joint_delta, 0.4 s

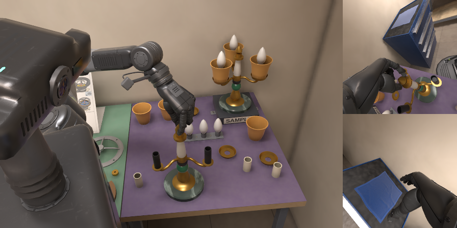R joints 18 109 19 87 108 -90 3, 337 -518 511, 0 0 -100, 100 0 0, 96, tips 15 -12 123, 21 106 124, 4 106 125, -13 107 122, -28 104 102. L joints 112 91 -99 132 111 -65 -21, 297 272 269, 0 0 -100, -50 87 0, 3, tips 2 -34 125, 29 -59 125, 6 -45 70, -10 -42 61, -21 -40 55. Torso joints 376. Base. Camera 91 -308 811, 24 74 -62, 93 -37 -8

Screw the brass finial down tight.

L499500499500500501499513t508509500i491489500m500500499r500500499l500500500 B500500500
